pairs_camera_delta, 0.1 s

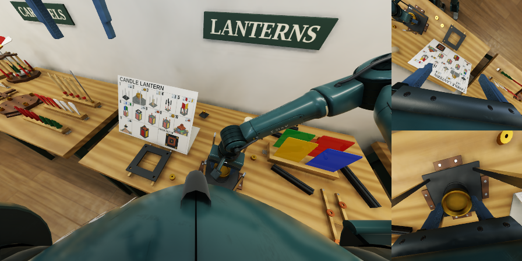R 107 152 526, 2 62 79, -94 -26 23, 66. L -250 -218 288, 0 66 75, -100 0 0, 110. Base. Head 0 49. Camera 564, 0 -66 -75

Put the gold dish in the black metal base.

R: position x=+0 y=+7 z=+7 rotation rx=+0.1 ry=-0.1 rz=+0.0 grip=-10 | L: position x=+0 y=+0 z=+0 | base forward=+0 left=+0 turn_left=+0.0
